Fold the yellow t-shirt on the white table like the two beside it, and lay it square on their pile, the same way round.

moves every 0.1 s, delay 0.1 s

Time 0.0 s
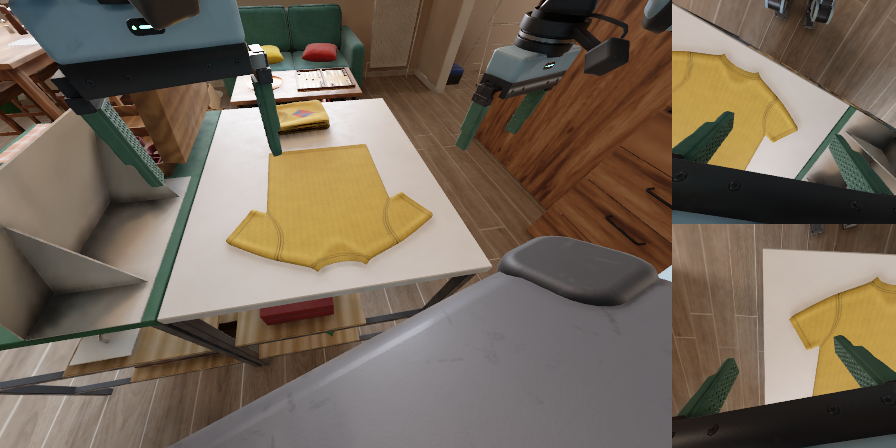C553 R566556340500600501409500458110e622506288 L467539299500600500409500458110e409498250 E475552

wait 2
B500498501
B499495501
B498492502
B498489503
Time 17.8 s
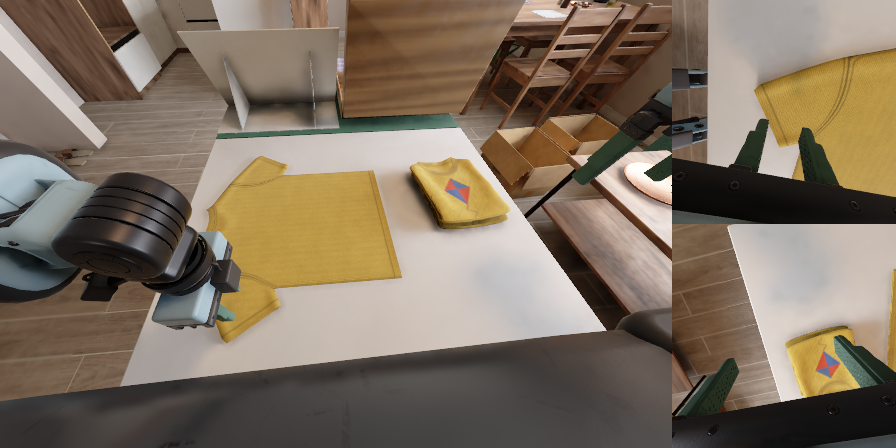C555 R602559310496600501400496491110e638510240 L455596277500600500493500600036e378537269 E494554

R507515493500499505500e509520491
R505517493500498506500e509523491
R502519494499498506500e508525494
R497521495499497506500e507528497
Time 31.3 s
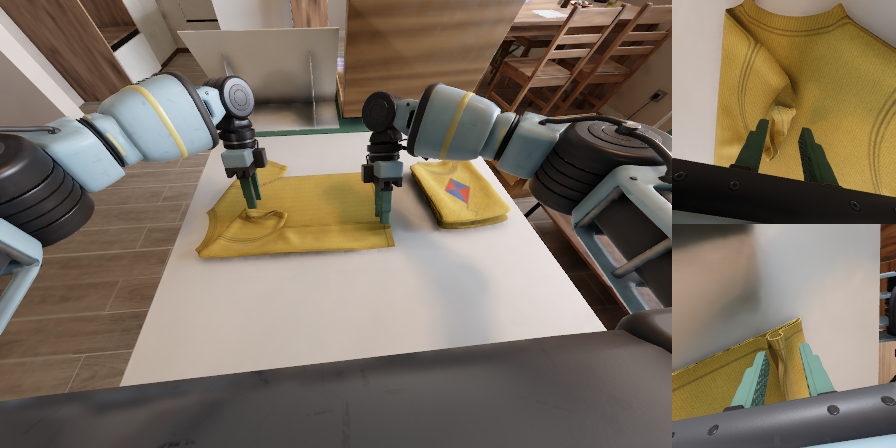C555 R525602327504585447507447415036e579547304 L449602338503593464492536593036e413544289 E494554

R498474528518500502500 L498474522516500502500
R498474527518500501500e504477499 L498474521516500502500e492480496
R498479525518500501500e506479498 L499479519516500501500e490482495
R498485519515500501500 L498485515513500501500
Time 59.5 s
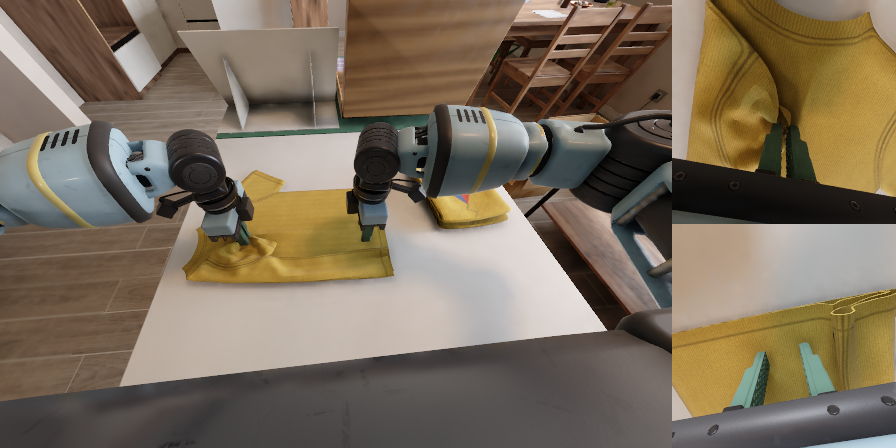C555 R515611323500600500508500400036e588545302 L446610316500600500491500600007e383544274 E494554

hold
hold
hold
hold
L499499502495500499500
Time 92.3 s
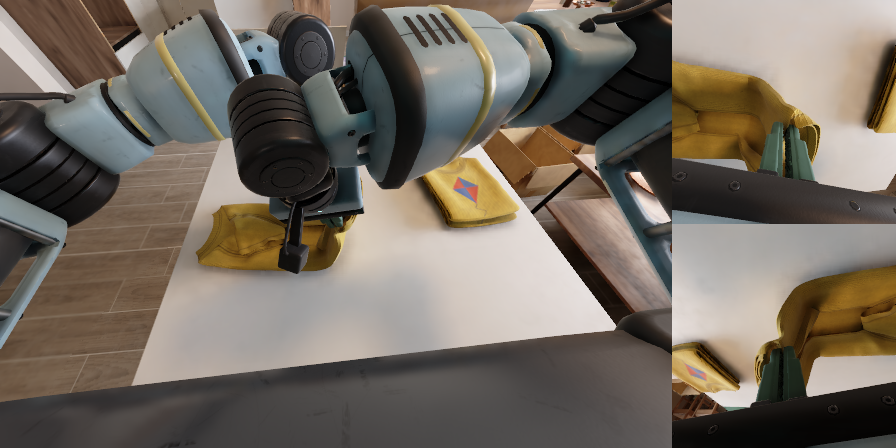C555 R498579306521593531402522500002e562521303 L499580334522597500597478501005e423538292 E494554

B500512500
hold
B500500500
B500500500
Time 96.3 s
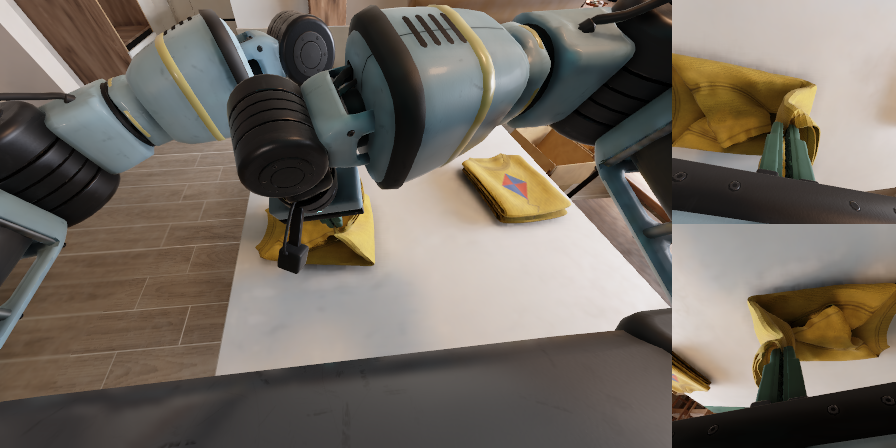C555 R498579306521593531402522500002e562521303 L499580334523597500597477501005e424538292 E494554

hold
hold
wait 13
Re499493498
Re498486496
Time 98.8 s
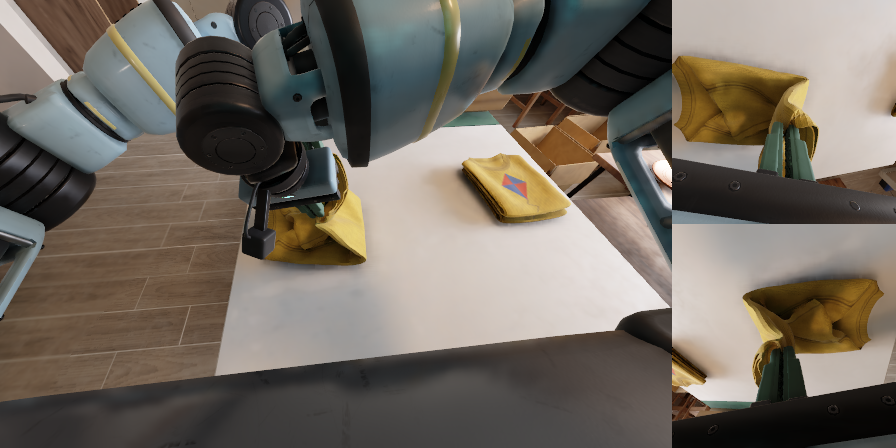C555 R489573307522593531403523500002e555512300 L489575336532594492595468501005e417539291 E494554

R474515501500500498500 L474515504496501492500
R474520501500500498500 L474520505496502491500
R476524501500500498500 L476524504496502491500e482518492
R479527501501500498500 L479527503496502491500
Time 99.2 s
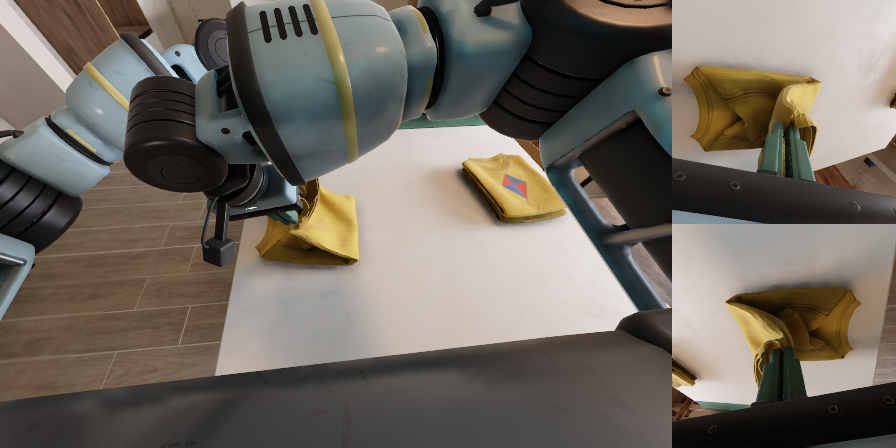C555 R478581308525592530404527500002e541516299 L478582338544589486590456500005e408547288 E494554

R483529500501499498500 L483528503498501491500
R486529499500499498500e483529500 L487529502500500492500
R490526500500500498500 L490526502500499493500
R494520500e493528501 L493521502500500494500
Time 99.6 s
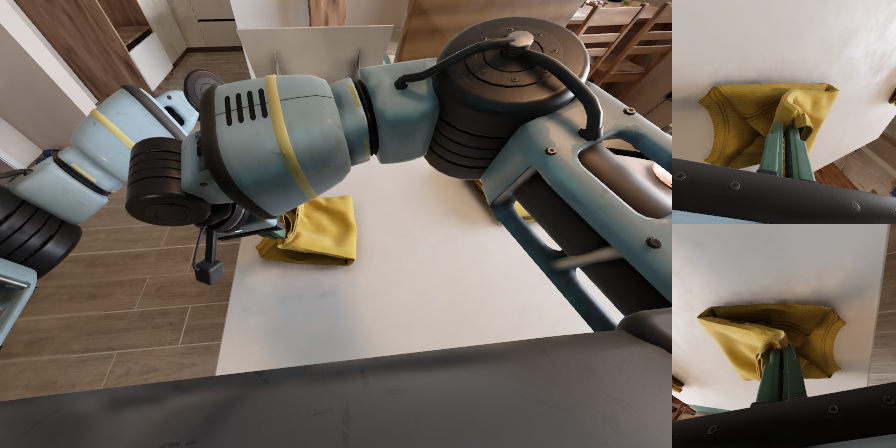C555 R470594308528591531405530499002e531526298 L471595339554582483583445500005e402556284 E494554

R497510499 L497510502
hold
hold
hold
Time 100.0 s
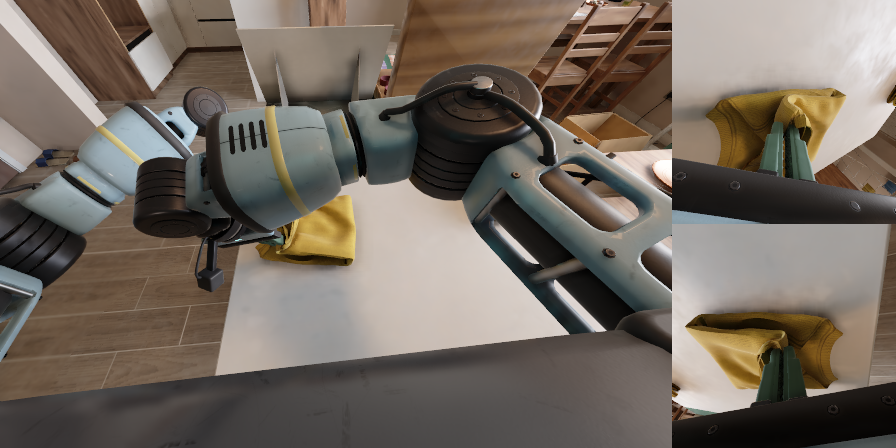C555 R469598308529591531405530500002e529534298 L470599339558580483581441500005e400560282 E494554

hold
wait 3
Re500508501
Re501516502
R500501500500500499512e500517501 L500501500500500499509
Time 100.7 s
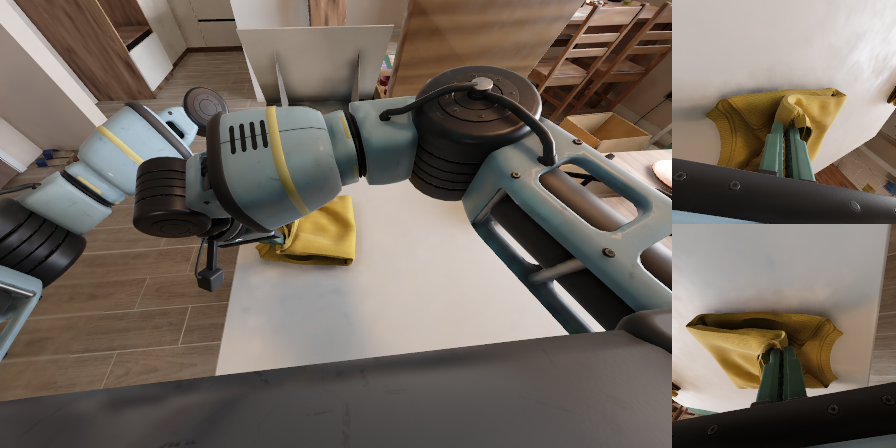C555 R469597308529591531405530500002e529535298 L470599339558580483581442500005e400560282 E494554

R497501500e497512499 L497502500
R494502500500499500518 L494503499500500498512
R492502500500499502500 L492502499
R491501500500500503504 L491500500500500500504
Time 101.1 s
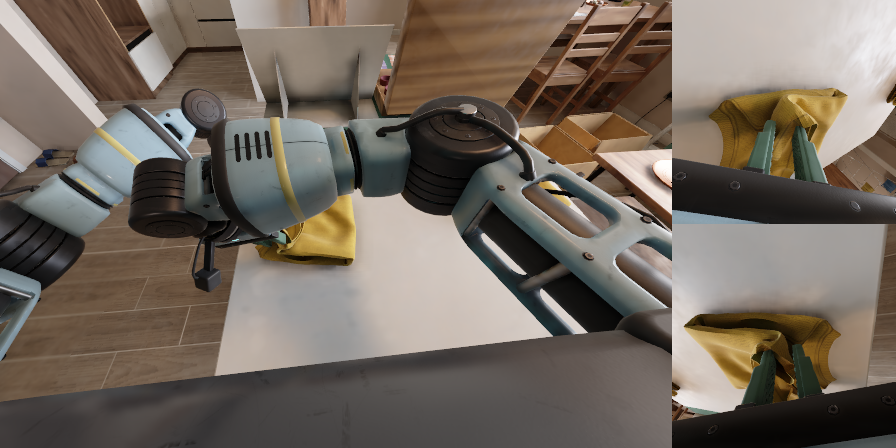C555 R468598308529591531405531499025e528540298 L468599339559579483580440500024e399561281 E494554

R489499500500500505500 L490499500500500502500
R487498500500500507500 L488498500500500504500
R486496500500500508500 L486496500500500506500
R486493500500500509500 L485493500500500508500
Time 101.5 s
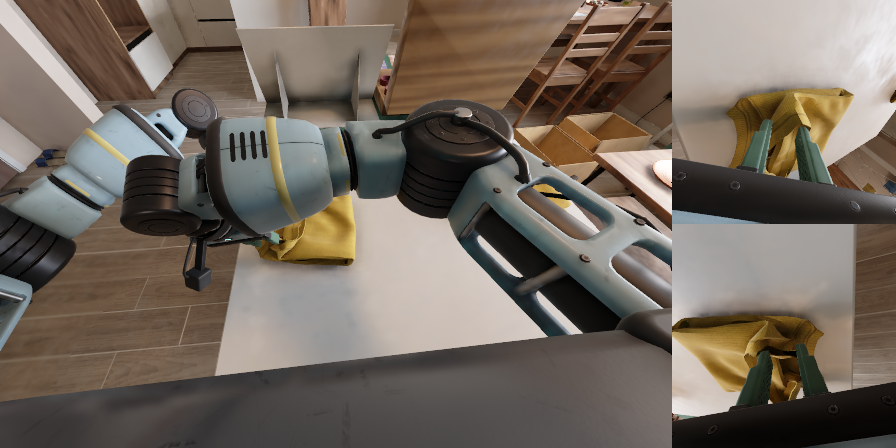C555 R463597308522592531403524499029e528541298 L464599339557580483582442500028e397560280 E494554

R487489500500500509500 L487489500500499510500
R489485500500500509506 L489484500501499512506e498479503
R492479500500500508500 L492480500502499513500e501476505
R496476501500500507506 L496476500502499513506e505476506
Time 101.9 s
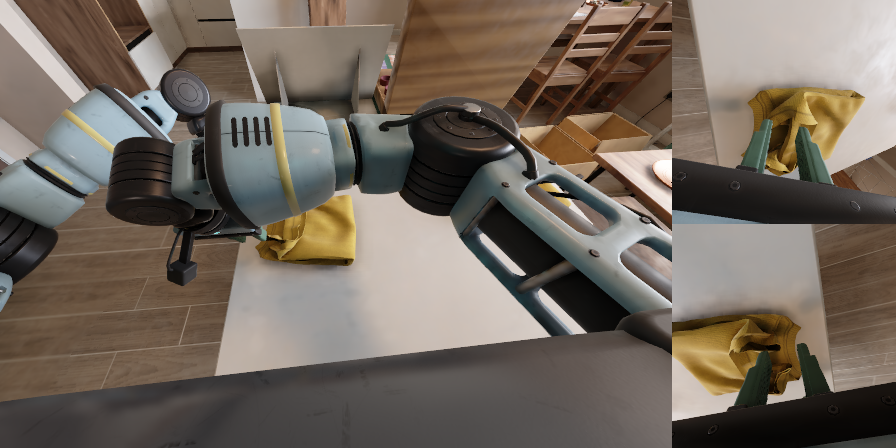C555 R458593308510595531401511499035e529540298 L458594339545588484589455501034e396554281 E494554

R501476500500500506500 L502476500502500514500
R506479500500500505500 L506479500502500513500
R505487500 L505487500502500508500
hold
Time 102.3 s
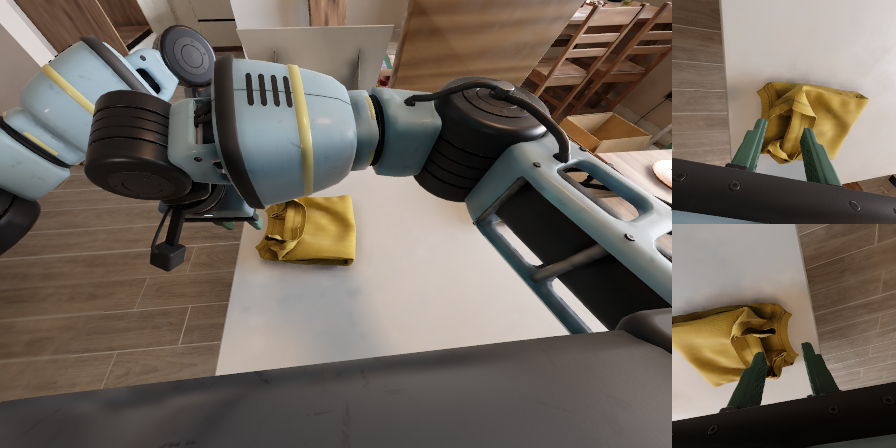C555 R458583308501595531400501499041e534536300 L458584339526596487596473500040e400544284 E494554

hold
hold
hold
B500495500
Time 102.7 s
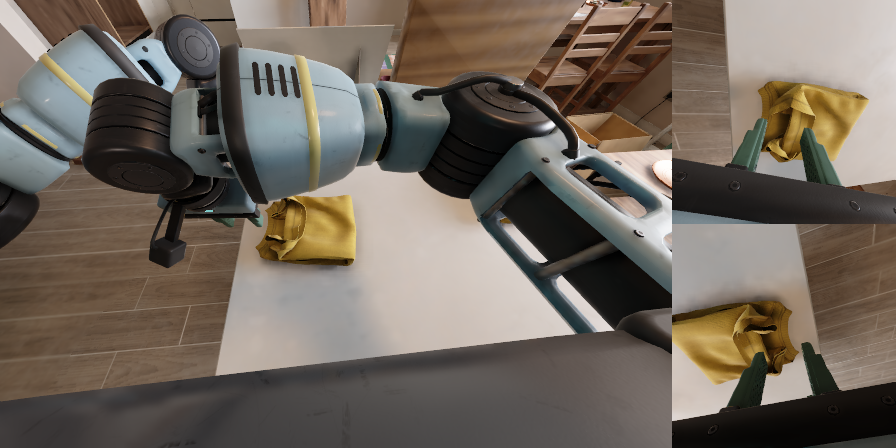C555 R458582308500595531400501499041e534535300 L458583339524596488597476500040e401543285 E494554

B500488500
B500480500
B500474499
B500471499
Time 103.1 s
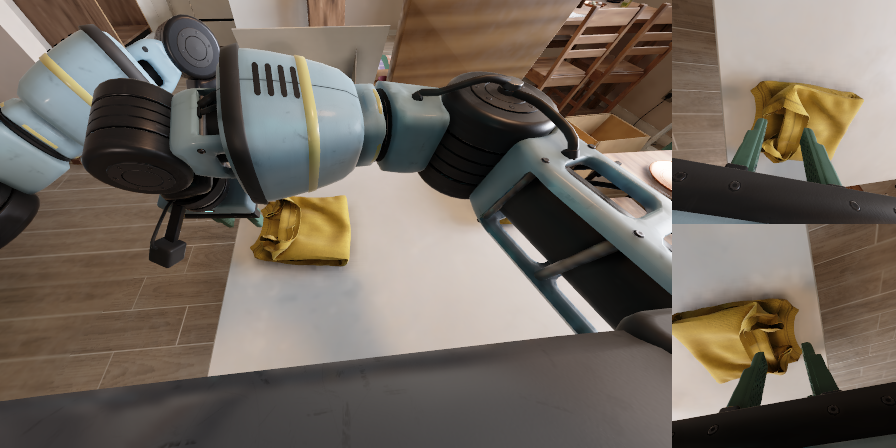C555 R458582308501595531400501499041e536535300 L459583339524596488597475500040e402543285 E494554

B500471500
B500475500
B500481500
B500489500
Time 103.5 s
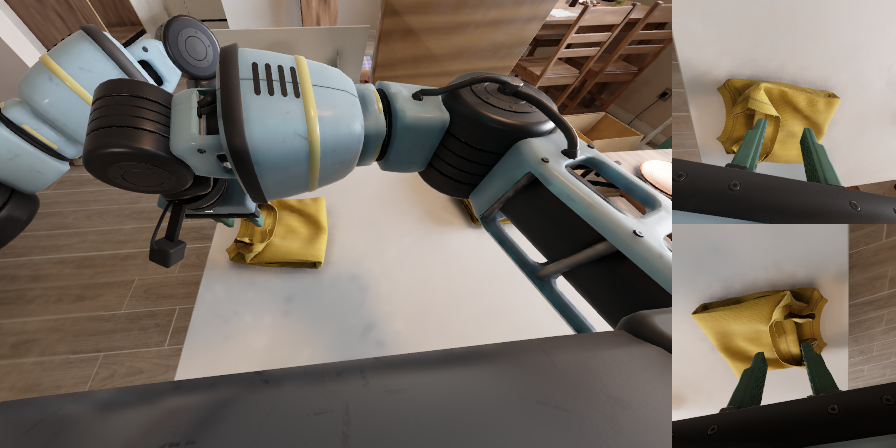C555 R458582308500595531400501499041e535535300 L458583339524596488597476500040e401543285 E494554

hold
hold
R503503499500500501500 L499502497500500503500 B500500500
R509506499500500503497 L500505494500500506503
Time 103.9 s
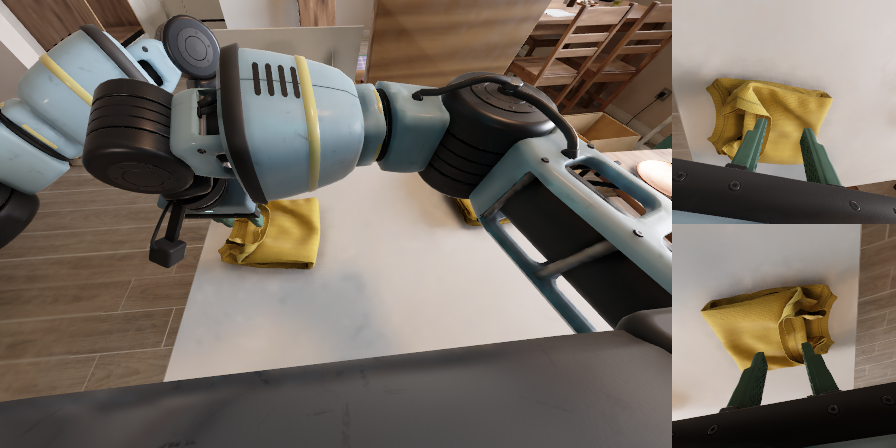C555 R458582308500595531400501499041e534535300 L458583339524596488597476500040e401543285 E494554

R513508499499500504500 L502506493501500508500
R514509499499500504500 L500507492501500509500
R514510499499500504500 L498508490500500510500
R516511498499500504500 L499508489500500511500
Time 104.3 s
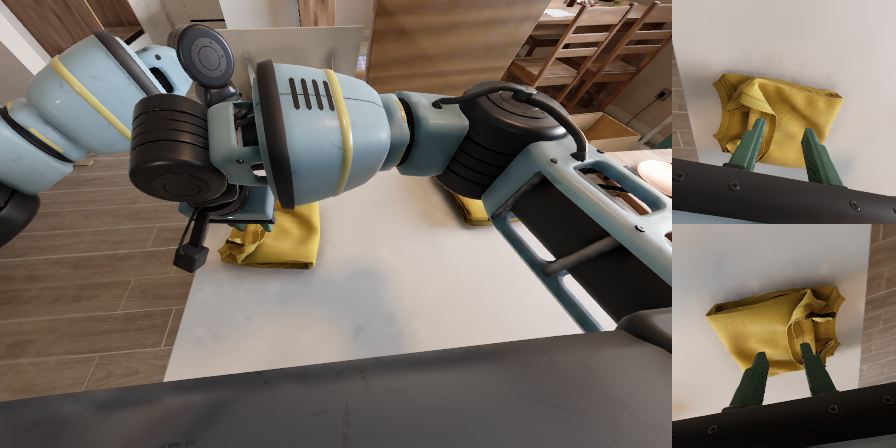C555 R463585308495595530400495499038e541539303 L458586336513599489599487500043e401542285 E494554

R518512498499500505500 L501508488501500512500
R518513498499500505496 L500509488501500513504
R518513498499500505500 L499509488500500513500
R518513498499500505500 L500509488500500513500e510495504
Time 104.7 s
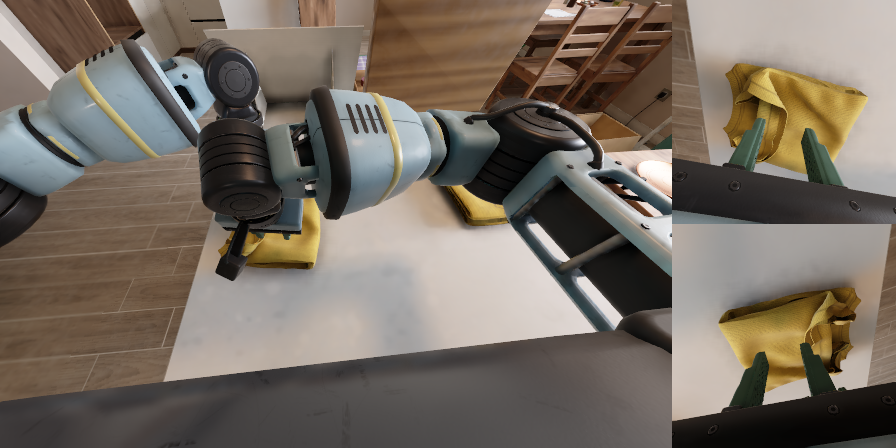C555 R470590307488595529401488499034e552544305 L458590331495599490600505500046e403542286 E494554

R518512498499500505500 L500508488501500513500e510490504
R517512498499500505497 L500507489501500512500e511486504
R516511498499500505500 L500507490500500510500e510486503
R514509499500500504500 L500506491500500509503e511486503
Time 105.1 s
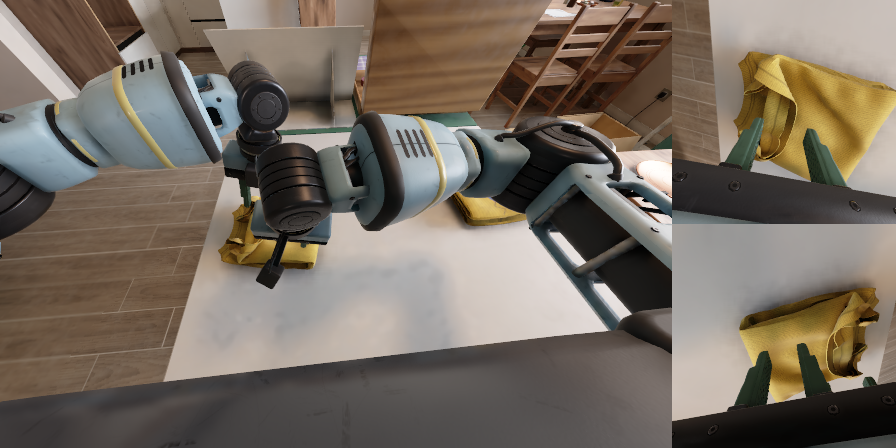C555 R478596306481594528402480499031e564549305 L458593326476597491597524500047e408538288 E494554

R511508499500500503500 L500505492500500508500e512486503
R509507498499500502500 L500504493500500507500e509491502
R505504499 Le504498501
R502500501500500501500 L499501499500500501500
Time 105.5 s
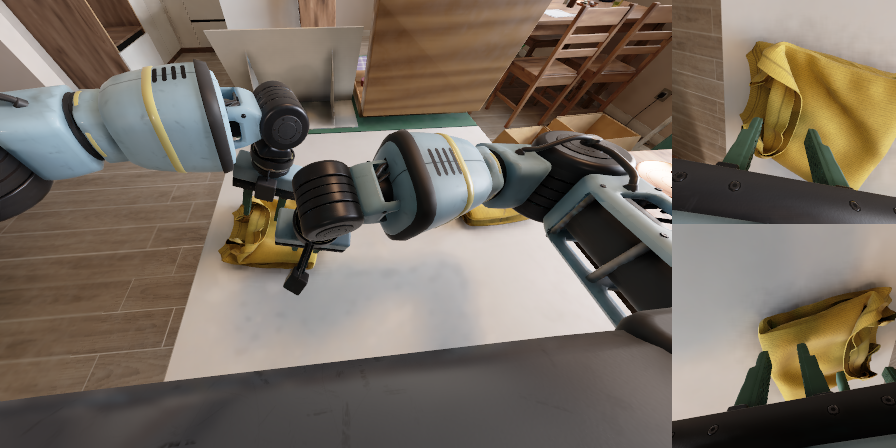C555 R483599305476593527403475500031e572553304 L458596322464593491593536500050e413532289 E494554

hold
hold
R500503500500500499500 L501502500500500501500
R501507500500500498500 L501505500500500502500
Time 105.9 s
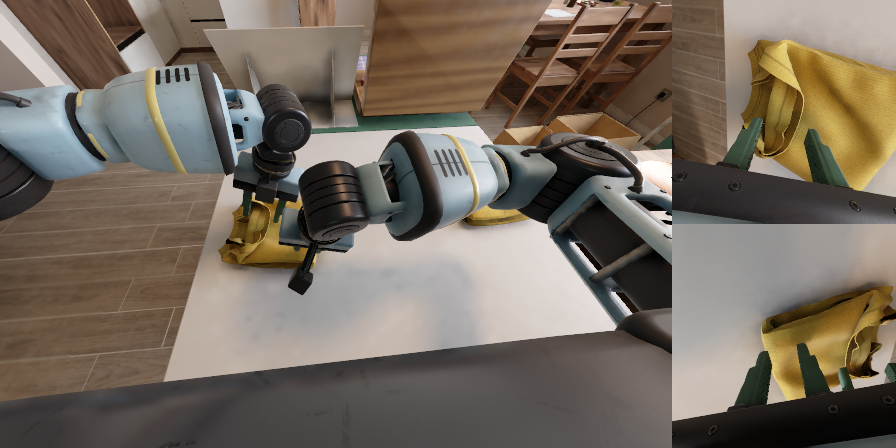C555 R484599305475593527403474499031e574553304 L458596322463592491593537500050e413532289 E494554

R501509500500500498500e497499500 L500507500501500504500
R501510499500500497500 L498506500502501504500
R501510499500500497500 L498506500502501503500
R501511499500500497500 L498506500502501503500
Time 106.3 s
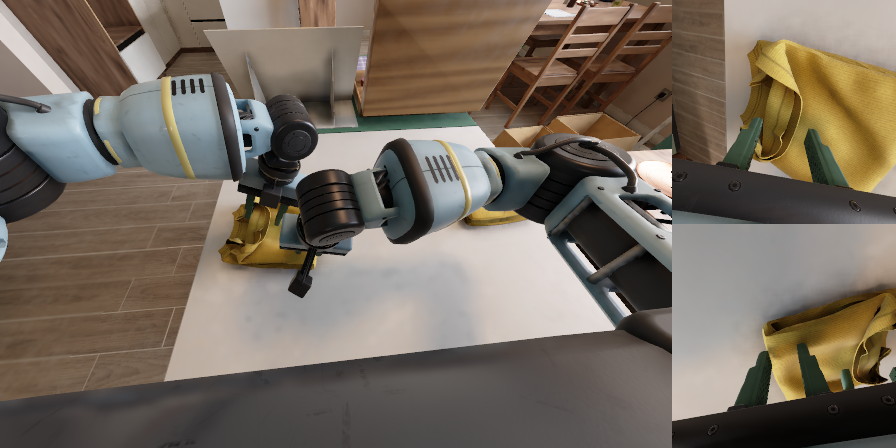C555 R484603305478594527403477499031e572553304 L458598322458591493591542500050e415534290 E494554

R501509500 L499504500
R501507500500500498500 L499503500500500502500
R501504500
hold
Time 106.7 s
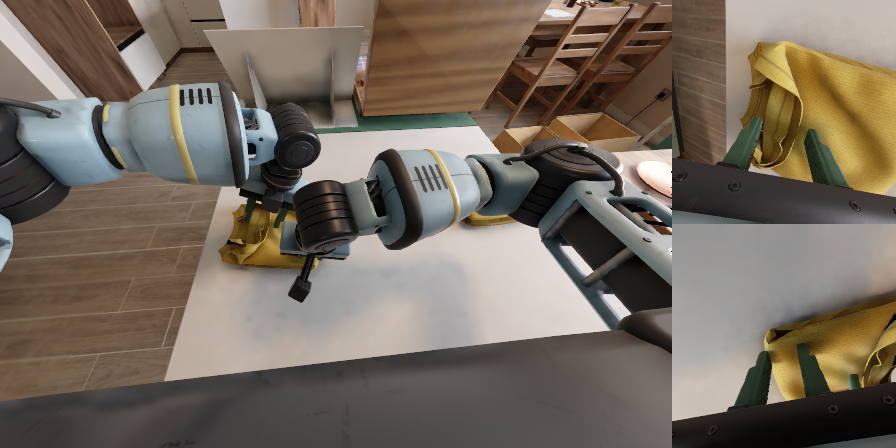C555 R485607305482594527402481500031e571555304 L457600322455589494589545500050e416534290 E494554

hold
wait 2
R499501500500500501500
R499502501
R500502501
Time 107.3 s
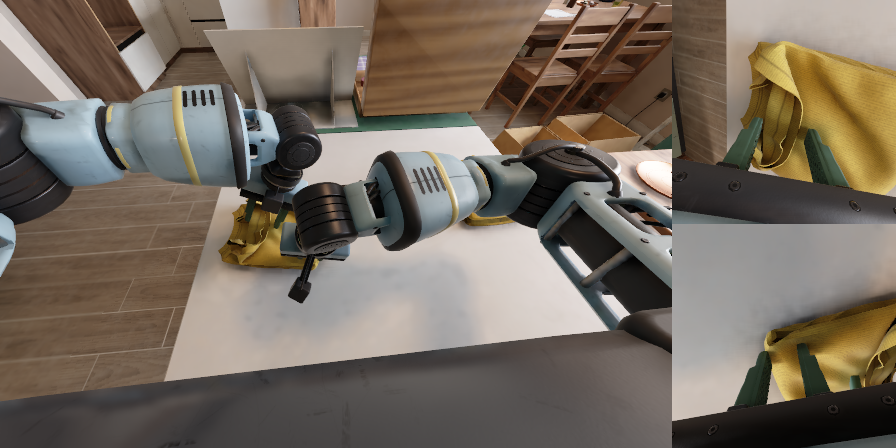C555 R485608305481594527402480499031e571555304 L457601322455589494589545500050e416534290 E494554

R500502501
R500502500
R500502500
hold
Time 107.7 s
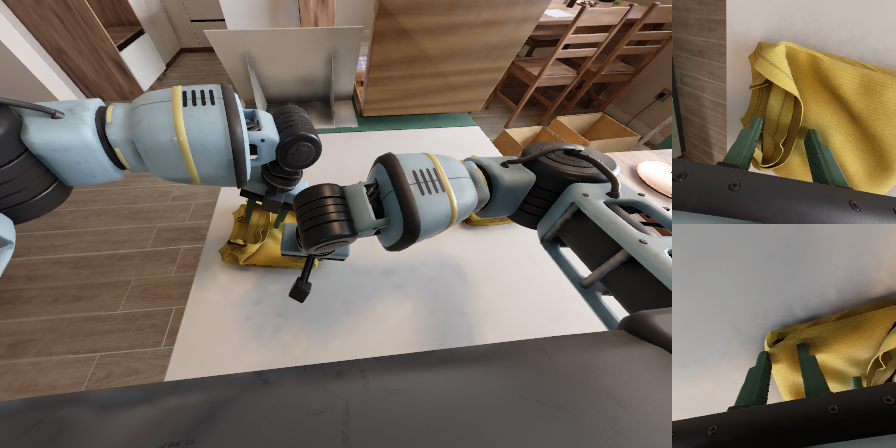C555 R485608306481594527402480500031e571556304 L457601322455589494589545500050e416534290 E494554

hold
R499501500
R499502500
hold
hold
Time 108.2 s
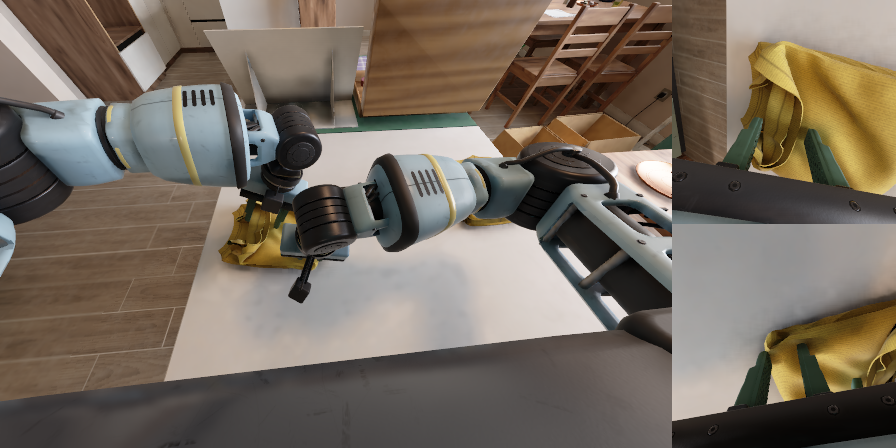C555 R484609306481594527402480500031e571556304 L457601322455589494589545500050e416534290 E494554

L500504500
R500501501 L499507500501500500500
R500502501 L498506500
L498504500
L495503500
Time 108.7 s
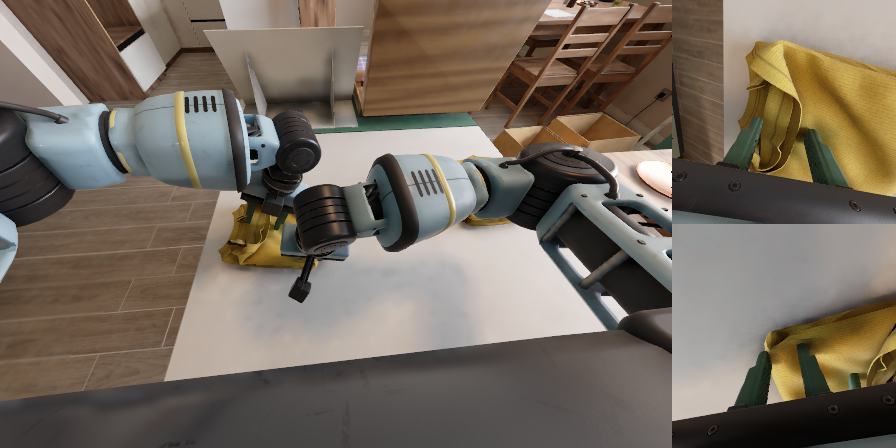C555 R484609306481594527402480499031e571556304 L457602322455589495589545501050e415535290 E494554

L492501500
L491500500
L491499501
R500502500 L491498501
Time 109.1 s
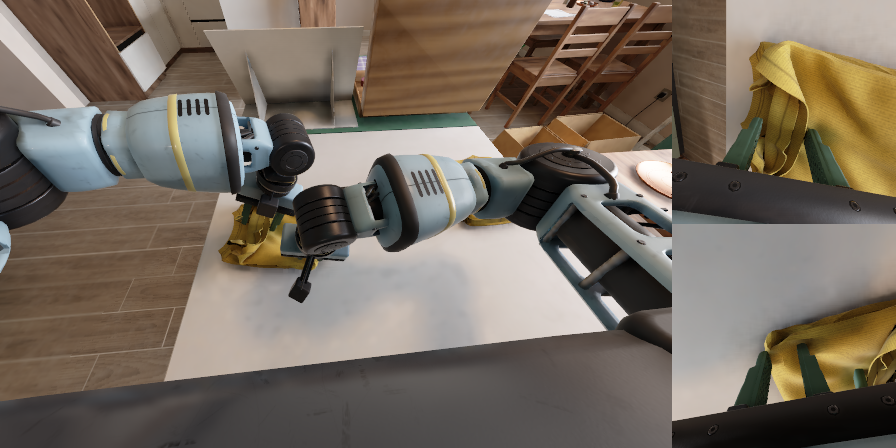C555 R484609306481594527402480499031e571556304 L454603322455589495589545501050e413536290 E494554

L492496500
L493494500
L494494500
hold
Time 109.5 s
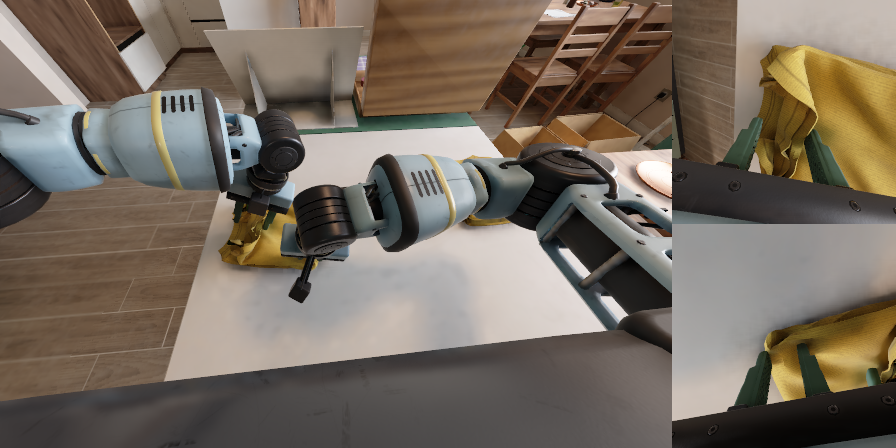C555 R484609306481594527402480500031e571556304 L450602322455589495589545501050e410535288 E494554

L499499500
hold
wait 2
L500500501
hold
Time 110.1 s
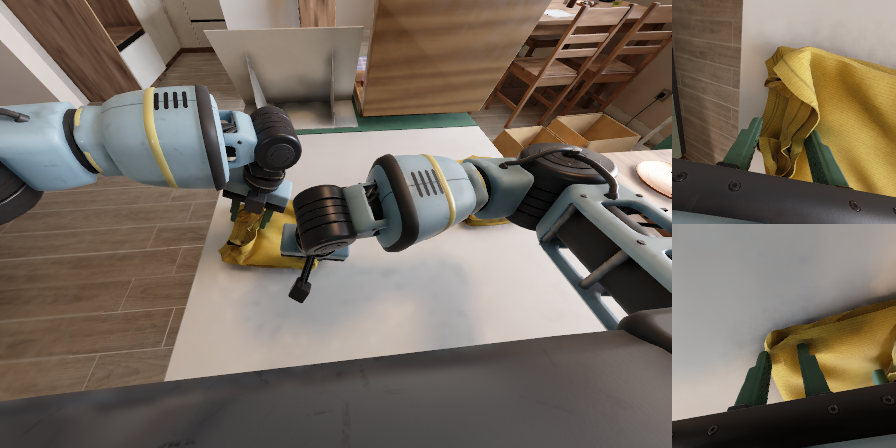C555 R484609306481594527402480500031e571556304 L449601322455589495589545501050e409534288 E494554

L499500501500500498490
L498500502499500494500e490498496
L498500502499500490482
L499500501500501489500
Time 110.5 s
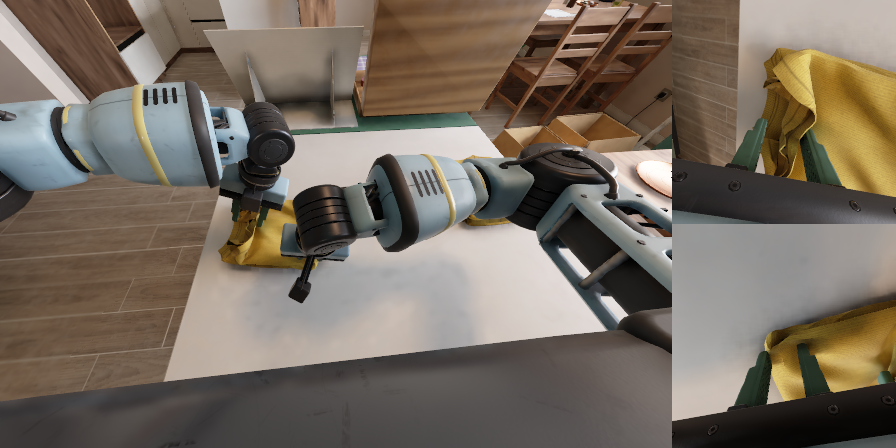C555 R484609306481594527402480499031e571556304 L449600322459591494591542501040e407534287 E494554

L500501500500500489490
L501502500500500490500
L502502500500500491491
L503501500500500492500
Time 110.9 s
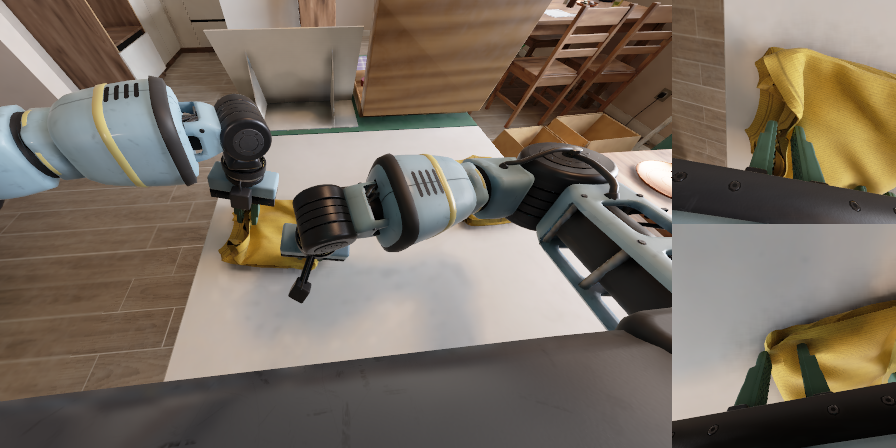C555 R484609306481594527402480499031e571556304 L449601323474596495596526500018e400535284 E494554

L502500500500500494495
L503501501500500496500
L503501501
L502501500500500499500
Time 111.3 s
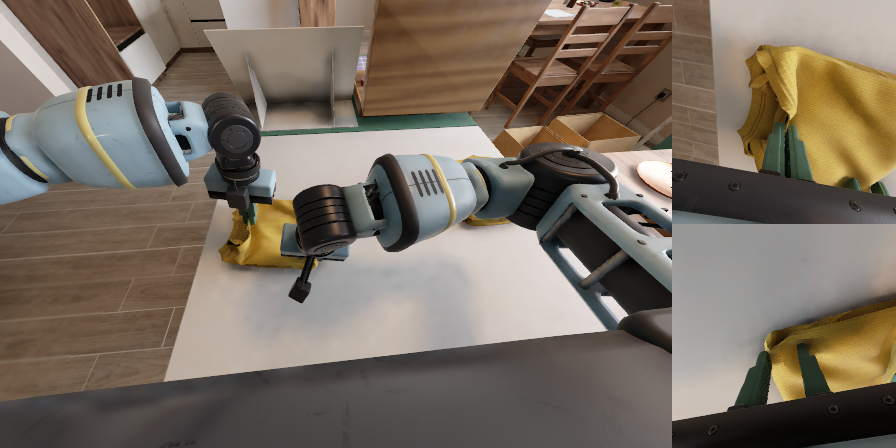C555 R484609306481594527402480499031e571556304 L450601323483598495599517500002e397537283 E494554

hold
hold
hold
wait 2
L497497500500500492500
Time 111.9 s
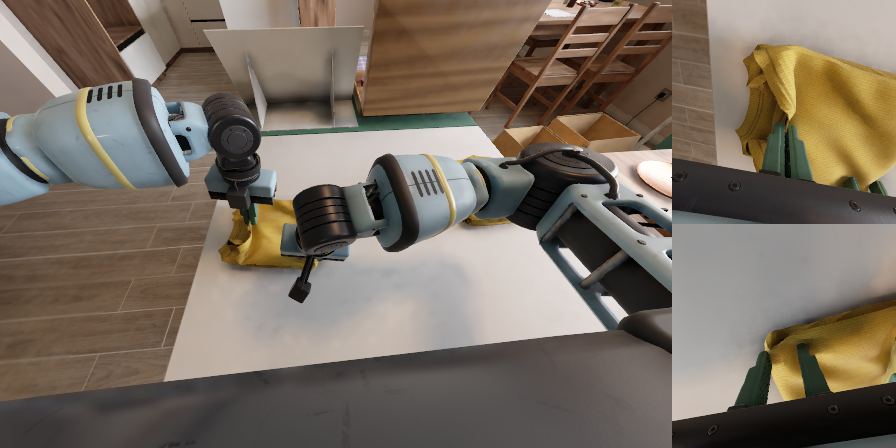C555 R484609306481594527402480500031e571556304 L451601322484599495599516500002e397537283 E494554

L495495500500500484500e474502484
L493496500499500481500
R500502501500500500497 L493496500499500481500
R500502501500500500490 L493498500500500482500
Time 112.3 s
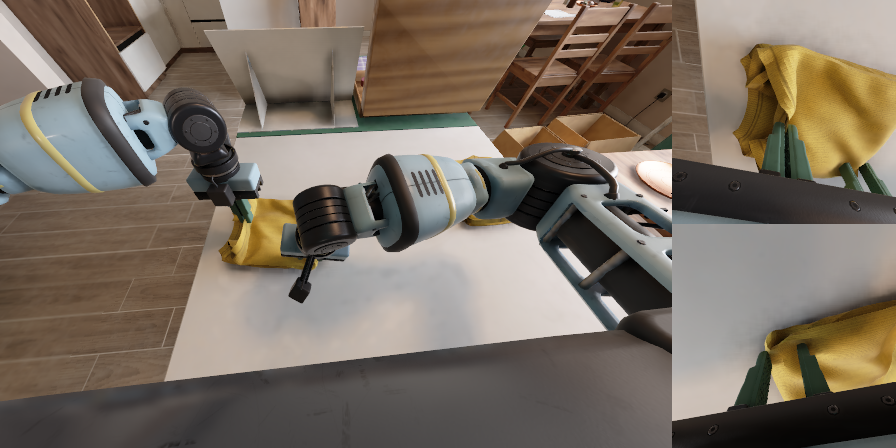C555 R484609306481594527402480499031e571556304 L449600323503600495600497500002e388538277 E494554

L492499500500500482500
R500502500500500500509 L492500500500500482500
L492501501500499482500
L493502501500499482500
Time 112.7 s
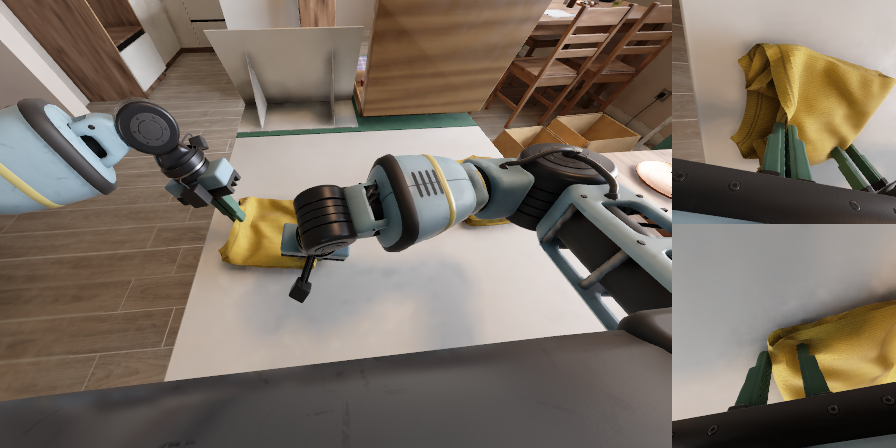C555 R484609306481594527402480499030e571557304 L445599322533594495594467500002e378544268 E494554

L493504500500500481500
R499502500 L493506500500500481500e488515483
L494506500500500482500e490513485
R500502500 L495506500500500484500
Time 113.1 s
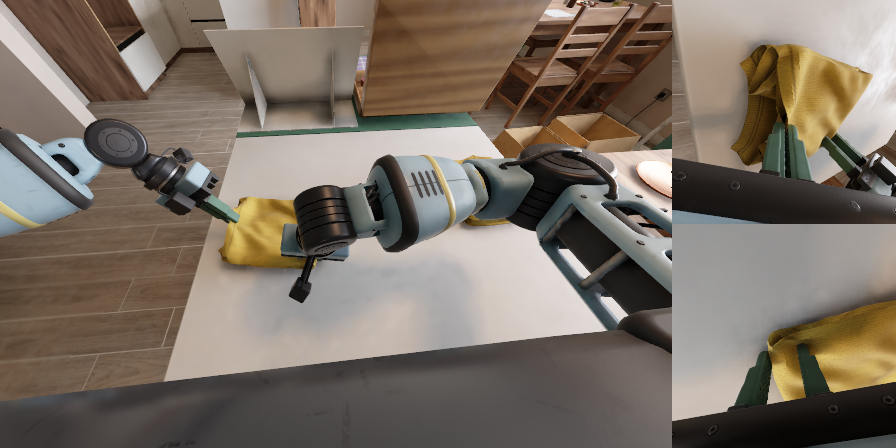C555 R484609306481594527402480499030e571557304 L442601322558581495581442501002e372551260 E494554

L496506501500500486500
L498504501500500492500
R500502500500500499500
hold
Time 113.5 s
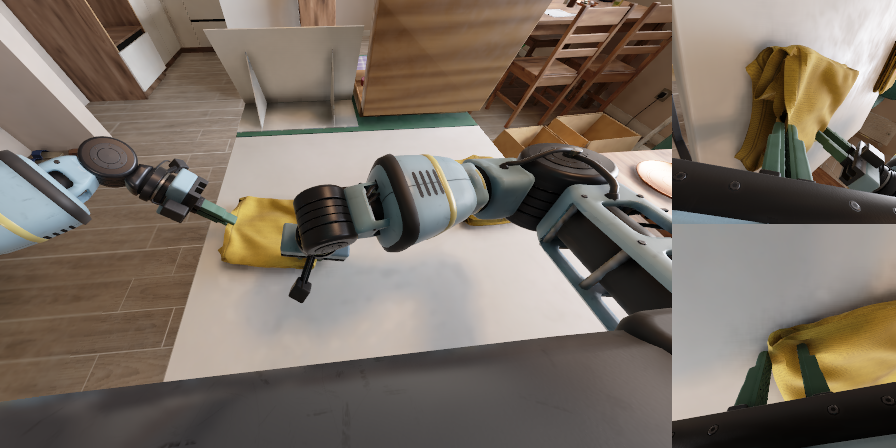C555 R484609306481594528402480499031e571557304 L441603322571571495571429500002e370556256 E494554

hold
hold
L499501500500500500514
L499502500
L499502500
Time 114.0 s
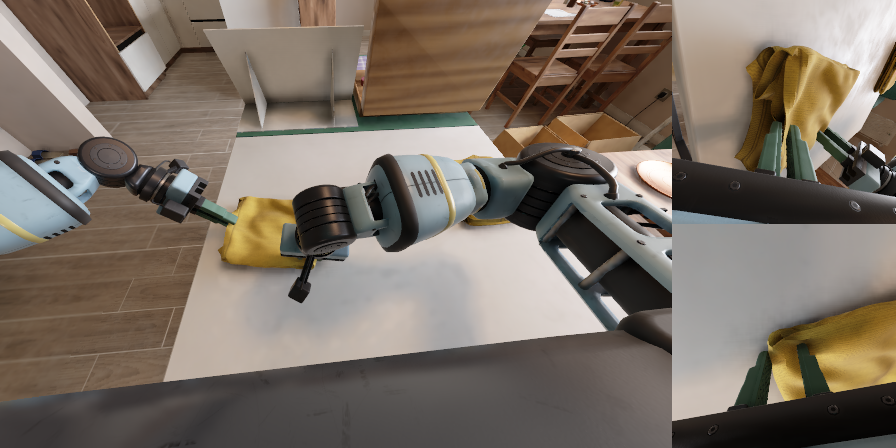C555 R484609306481594528402481499031e571556304 L441603322570571495571429500015e369556256 E494554

L499501500
L495501500
L490501500
L488500500
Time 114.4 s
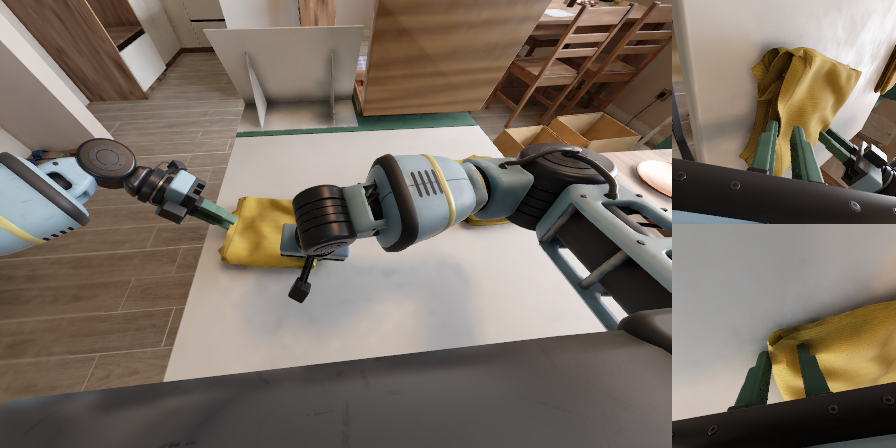C555 R484609306481594528402480499031e571556304 L440604322570571495571429501016e369556256 E494554

L488500500
L488501500
L488500500
L489495500500500501500
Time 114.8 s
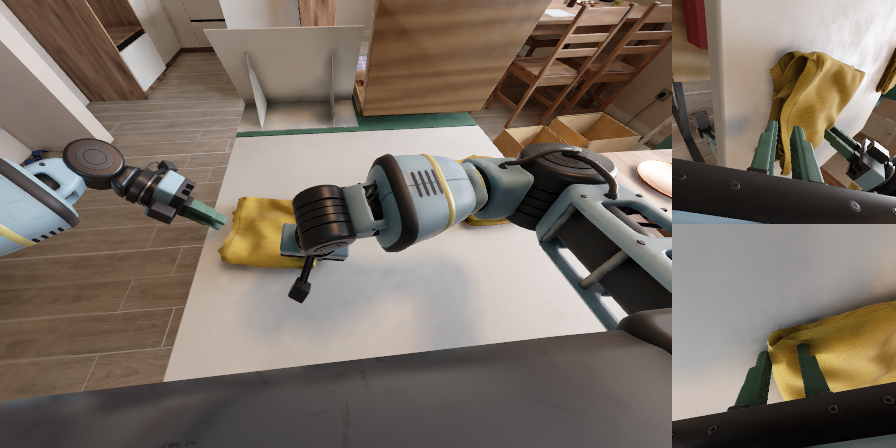C555 R484609306481594528402480499031e571556304 L434604322570571495571429500016e368556254 E494554

L490490500500500503503
L492486501500500505500e498488500
L494485502500500506500e499486502
L498485502500500507500
